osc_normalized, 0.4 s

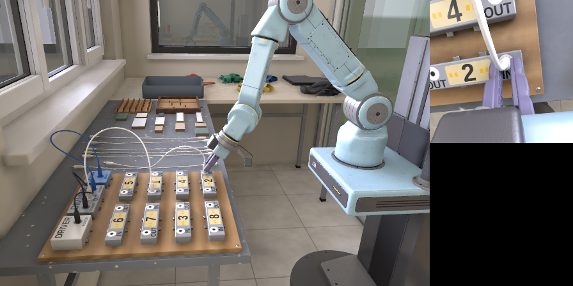R 563 46 52, 55 0 -84, 1 -100 1, 10. Camera 641 968 500, -10 -92 -37, -99 10 2

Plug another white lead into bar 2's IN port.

[0.000, 0.001, 0.003, 0.000, 0.000, 0.000, 1.00]
